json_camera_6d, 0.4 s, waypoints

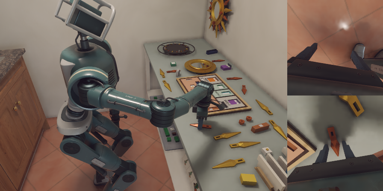R 283 142 1055, 4 83 56, -24 55 -80, 44. L -223 303 1789, 3 83 56, 14 55 -82, 110. Base. Camera 1532, -4 -83 -56
{"right": {"position": [0.283, 0.142, 1.055], "rotation": [0.971, 0.101, -0.219, -0.237, 0.552, -0.799], "gripper": 0.044}, "left": {"position": [-0.223, 0.303, 1.789], "rotation": [0.990, -0.101, 0.099, 0.139, 0.555, -0.820], "gripper": 0.110}, "base": [0.000, 0.000, 0.000]}

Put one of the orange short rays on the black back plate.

{"right": {"position": [0.283, 0.146, 1.057], "rotation": [0.968, 0.102, -0.228, -0.246, 0.545, -0.802], "gripper": 0.019}, "left": {"position": [-0.224, 0.303, 1.789], "rotation": [0.990, -0.101, 0.099, 0.139, 0.555, -0.820], "gripper": 0.110}, "base": [0.000, 0.000, 0.000]}
